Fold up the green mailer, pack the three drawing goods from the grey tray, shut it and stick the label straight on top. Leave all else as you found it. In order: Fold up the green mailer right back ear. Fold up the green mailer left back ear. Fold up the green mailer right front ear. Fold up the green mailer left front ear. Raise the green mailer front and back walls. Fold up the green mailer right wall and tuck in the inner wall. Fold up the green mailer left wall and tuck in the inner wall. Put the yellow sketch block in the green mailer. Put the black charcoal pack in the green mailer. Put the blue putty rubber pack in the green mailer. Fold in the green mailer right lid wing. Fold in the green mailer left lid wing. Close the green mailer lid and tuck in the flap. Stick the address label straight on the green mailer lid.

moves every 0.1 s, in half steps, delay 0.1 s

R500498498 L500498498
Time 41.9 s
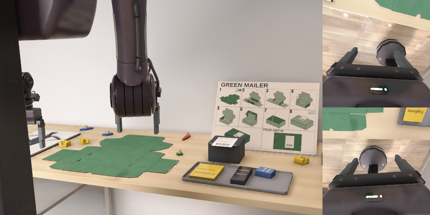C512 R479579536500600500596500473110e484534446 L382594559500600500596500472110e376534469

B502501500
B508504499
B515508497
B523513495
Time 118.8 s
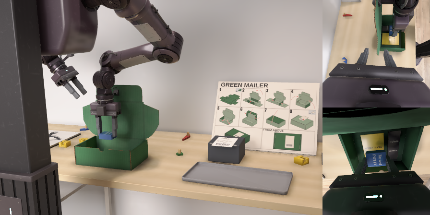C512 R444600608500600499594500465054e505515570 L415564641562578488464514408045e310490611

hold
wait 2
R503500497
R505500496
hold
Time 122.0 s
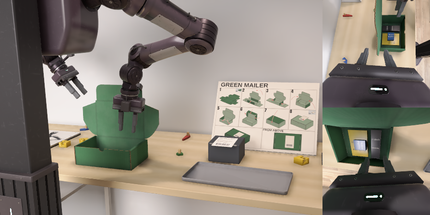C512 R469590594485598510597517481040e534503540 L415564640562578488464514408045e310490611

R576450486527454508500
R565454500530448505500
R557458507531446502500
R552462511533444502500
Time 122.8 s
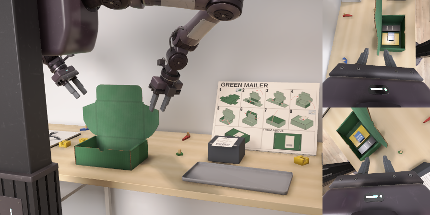C512 R495572597461587531576511564040e542482509 L415564640562578488464514408045e310490611

R515484531521444494500
R500494537514448492500
R489500537507456491500
R486502529503466492500e499512561
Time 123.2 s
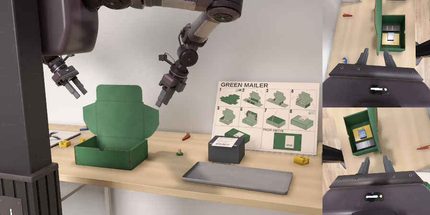C512 R496570605454586524546499589040e543485519 L415564640562578488464514408045e310490611

R489502520504478494500
R495500509503488497500
hold
hold
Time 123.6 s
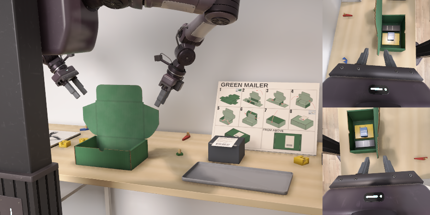C512 R495570608454586520535497594040e543485524 L415564640562578488464514408045e310490611

hold
hold
hold
R497498499
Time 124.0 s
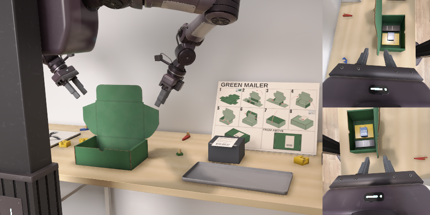C512 R495570608454586520535497594040e542485524 L415564640562578488464514408045e310490611

R495498498
hold
hold
hold
R493514503500502500495 L527498487498500501490
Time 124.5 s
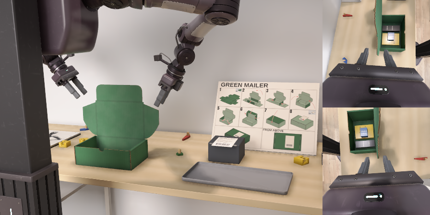C512 R494570608454586520535497593040e542486524 L415564640562578488464514408045e310490611

R484530509498502501500 L557498475496500501500
R484534509 L570496472494500502500
R488528507 L567496473494500502500
R487524505 L559496476496500501500
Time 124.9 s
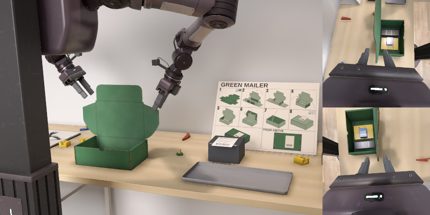C512 R492576610454586520536498593035e541489529 L427564636561578485464510407035e319496617

R486518503499500498500 L547496477496500501500
R490514502 L534496482496500501500
R492510501500500500500 L523498488
R496506500 L510498494
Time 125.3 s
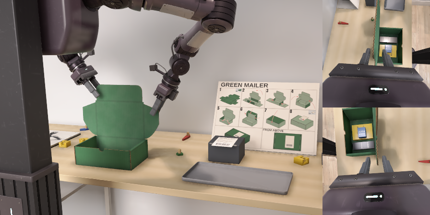C512 R489581611454587519536498593035e540491531 L437564632560578483464507407035e326500620

L503498497
hold
R499498498500500500465 L497498499500500500465
hold
hold
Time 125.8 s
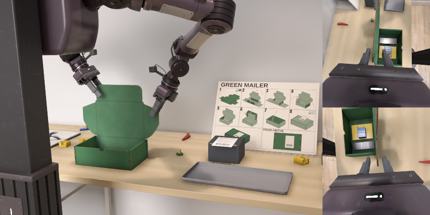C512 R489581611454587519536498593035e540492531 L438563631559579483464507407035e326500620

L499500498
hold
hold
R497498499
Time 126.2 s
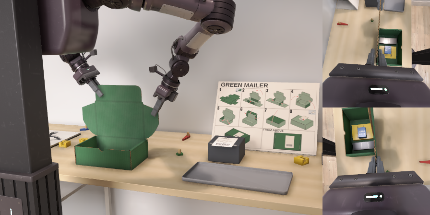C512 R489581611454587519536498593002e540492531 L438564631559579483464507407003e326500620

hold
hold
hold
L499500496509498496500
L498502494520498492500
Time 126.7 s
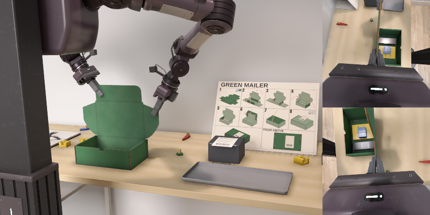C512 R489581611454587519536499593002e540492531 L438564631559579483463507407002e325500620

L496502491530498488500
L496504491533498487500
L496504491535498486500
L497504493537498485500
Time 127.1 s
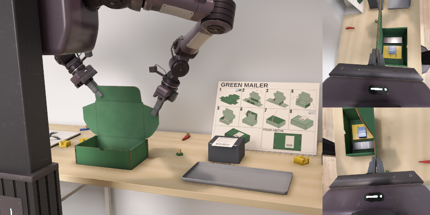C512 R489581611454587520536498593002e540492531 L437564630566575500465531411002e317500614

L498506494537500485500
L500506494537500485500
L499506492537498485500
L499506492535498486500
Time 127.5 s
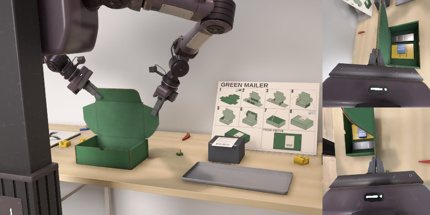C512 R489581611454587520536498593002e540492531 L437565629574565519470557424002e311500607

L500508494535498486500
L500508494535500486500
L500508494535500486500
L500508494537498485500e509532485
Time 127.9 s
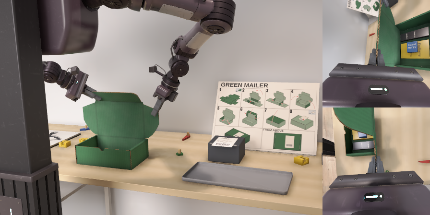C512 R489581611455587520536497593002e540492531 L436566628580549535477578442002e310504601

L500508494537498485500
L500508496535498486500
L500508496535498486500
L500510496535498486500
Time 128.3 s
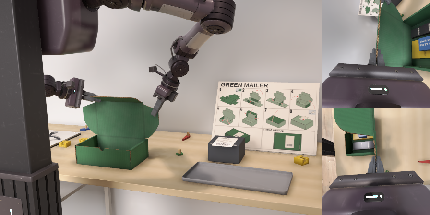C512 R489581611455587520536498593002e540492531 L436567627584529546487593466002e312511598

L500510496535498486500
L500508496532498487538
L501504497517498493500
L501500497
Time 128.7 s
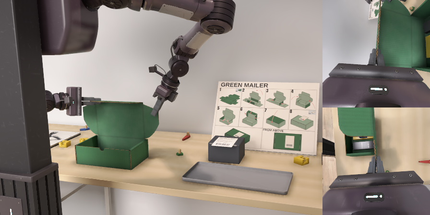C512 R489581611454587520536498593002e540492531 L436569626586508550496599490002e316518595

L501498497
hold
hold
hold
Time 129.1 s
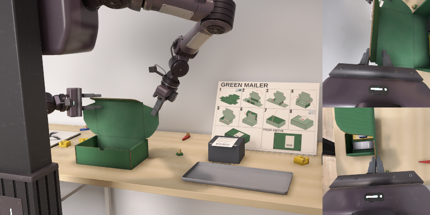C512 R489581611454587520536498593002e540492531 L436568627586508551496599490040e316518595

hold
hold
L499498498487500505500
L496494500476500510500
L483492507470500512500
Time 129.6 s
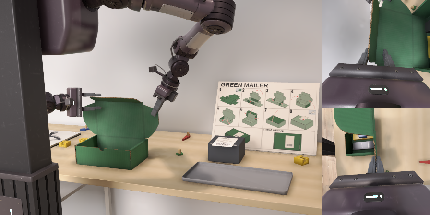C512 R489581611454587520536498593002e540492531 L436568626586514550494598483040e314515596

L467492513468500513500
L452492519468500513500
L444494522468500513500
L449494518468498513500
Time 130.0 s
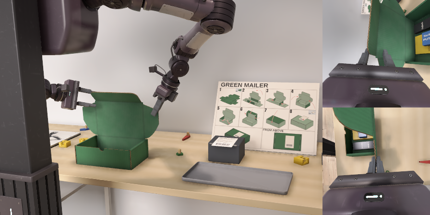C512 R489581611454587519536498593002e540492531 L428567630583534544485590460040e306501598

L458494515469498515500
L467496509468496517500
L473496507471494518500
L476498503471494520500
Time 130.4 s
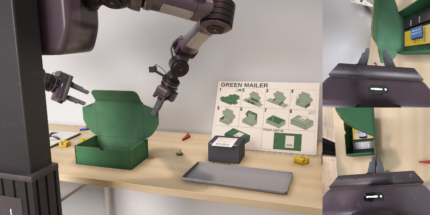C512 R489581611454587519536498593002e540492531 L419566633576553536476576439040e301489599

L477498503471494520500
L478496505471492518500
L477498503471492518500
L476498503471494518500
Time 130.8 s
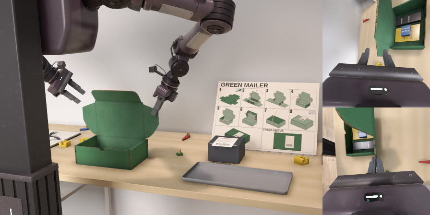C512 R489581611454587519536498593002e540492531 L415566635566571526471556423040e301485601

L476498503471494518500
L476498503471494520500
L477498503471494520500
L480500504469494519500
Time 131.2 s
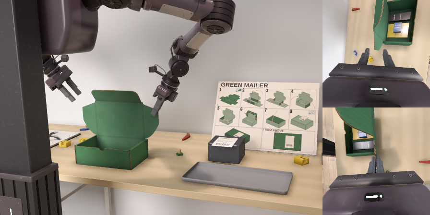C512 R489581611454587519536498593002e540492531 L409565636553584512468534411040e304486605

L487506505470496516500
L516524507471502508500e548536545
L542542509473508496495e561544549
L550552506481508495500
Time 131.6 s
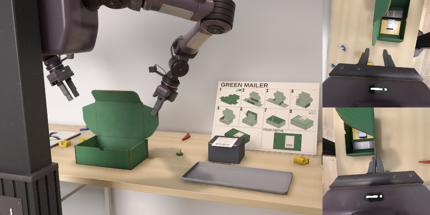C512 R489581611454587519536498593002e540492531 L410569638546588493467510406040e314493614

L541552501488506498500
L528544495494502500500
L517530495
L509514494500500500500
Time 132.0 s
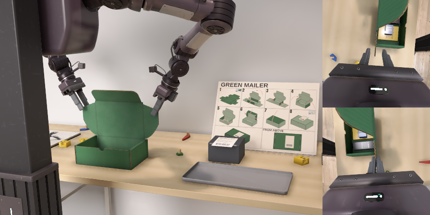C512 R489581611454587519536498593002e540492531 L419580639547587483464502407035e322500617

L501504497
L499500498
L499500498500500500465
hold
hold
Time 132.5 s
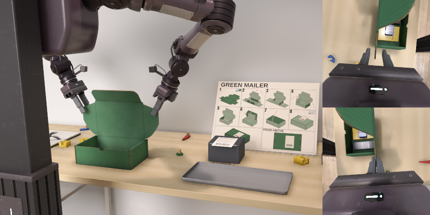C512 R489581611454587519536498593002e540492531 L419581638547587483464502407035e322500618

hold
hold
hold
hold
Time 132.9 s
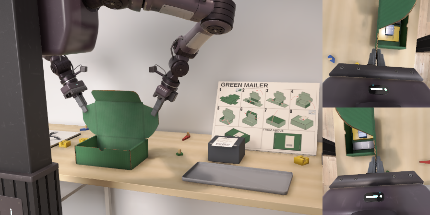C512 R489581611454587519536498593002e540492531 L419581638547587483464502407003e322500618

hold
R498500494500512500500 L497500493500488500500
R496502489500524500500 L496502489500476500500
R492502486500532500500 L496502484501470497500
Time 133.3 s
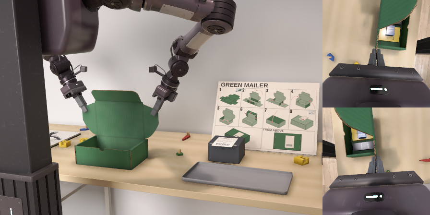C512 R489581611456587524544498590002e541492528 L419581638548587488472502404002e320500616

R492502486501536502500 L496502484499466498500
R491502489499536503500 L498502486499464498500
R491502489499536503500 L498502486497464499500
R489502489499536503500 L498502486497464499500
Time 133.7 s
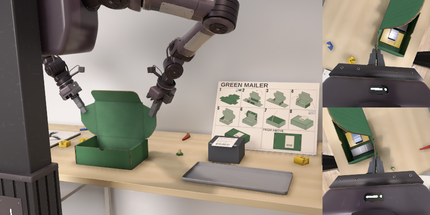C512 R487581608463586535567498574002e541491521 L419581634551586501499502400002e315500611

R489502489498536501500 L500502485500464500500
R489502489498538501500 L500502485498464501500
R487502490498538501500 L502502484498464501500
R487502490498536501500e500502500 L503502486498464501500
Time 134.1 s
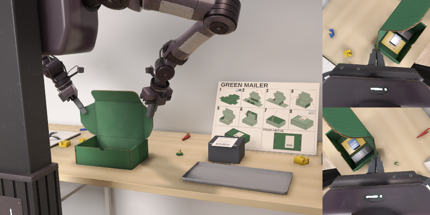C512 R485581606474586544585498552002e541492517 L419581632549586515527502404002e312501608

R487502490498534501500 L505502485500464500500
R485502491501534502500 L505502485500464500500
R485504491503536501500 L504502483502464499500
R484504492503536501500 L506504483504464499500
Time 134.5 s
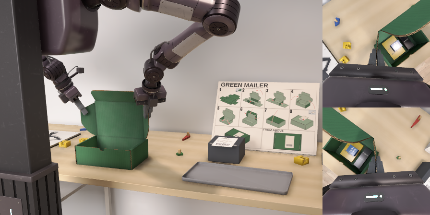C512 R482582605487585551596498527002e540494516 L420581629544585529553502415002e313505605

R484504492504536500500 L506504483503464497500
R483506490508534499500 L507504480507466495500e512524493
R480506489511532500500 L507506480510468494500e514522498
R482508488513528499500 L505506481510474492500e523520508
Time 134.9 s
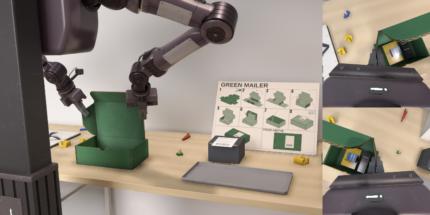C512 R479582603503581558600496500002e538499516 L421582625537581545574504433002e315510604

R483508490513522499500 L503506481510478492500e532522515
R485508489513520499500 L503508481510480492500e544528519
R487508488513518499500 L503508481510480492500e558536520
R487508488513518499500 L503508481511482491500e565544512
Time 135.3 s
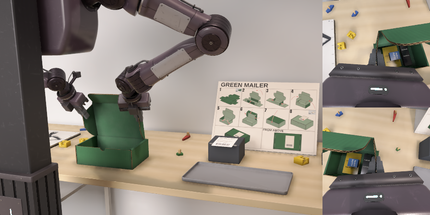C512 R476584601514575565598496483002e534508520 L422584622533575557584504446002e325516608

R485510489514518498500 L501510482511482491500e562552492
R484512487516516498500e456560514 L501512482513484490500e548556470
R486512486516514498500e454556499 L501512480513486490500e528556446
R486512486517514500500e454552493 L501512480513486488500e502558409
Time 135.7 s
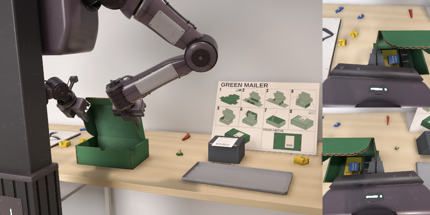C512 R474586598524566572595498470002e525521524 L422586618531566569591502458002e335528601

R483516485521514498500e445554477 L499516481518484486500e490554383
R483520485528512495500e434556449 L495520478524486484500e496542387
R486524482531508492500e436544437 L493524477529492486500e502528413
R492526480532502489500e442534442 L492528480532498487500e509520432
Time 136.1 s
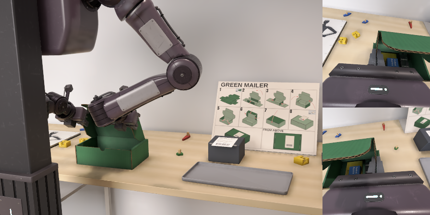C512 R471591595533548581592502461002e511532514 L422590614530548582594498467002e335538579

R493530483532500487500e439530449 L493530483532500487500e513516436
R495530487533500487500e431528457 L494530485532500487500e523518435
R495528487532502487500e427526465 L495530487532500487500e534516435
R495526487528502489500e424524472 L495528487528500489500e539514437
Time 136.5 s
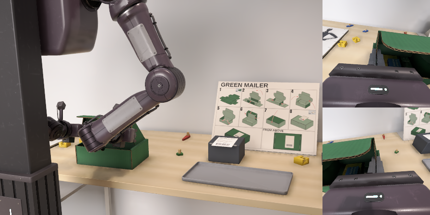C512 R470597592537523590592503462002e497538505 L421597611534523591594497466002e340541565

R494522491522500491500e432518480 L494522490524498490500e541512442
R497518493517500493500e444514488 L496518491517498493500e538508455
R498510494 L498510494509500496500e523504476
R499502496502502499500
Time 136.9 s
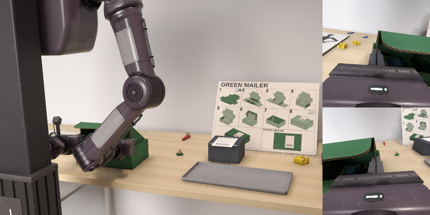C512 R469601590537509592593503463002e485541502 L420601609534509593594497466002e347543555

hold
R500500500
hold
R500500500500500500516 L500500500500500500516
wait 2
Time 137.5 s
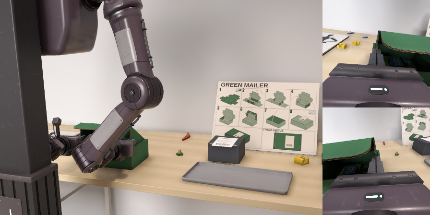C512 R469601590537509592593503462002e485541502 L420601609535509593594497465002e347543555

hold
hold
hold
R499498496 L496498495
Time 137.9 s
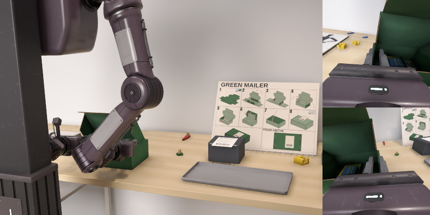C512 R469601590537509592593503462018e485541502 L420601609535509593594497466018e347543555

R496494480e497496482 L481494475e487494477
R493490462500500500540e496490463 L468488457498500501536e466486464
R495486446494500502540e507480448 L456484462483502500500e426470476
R500484442489498504540e522470437 L453480480468506500500e392458511
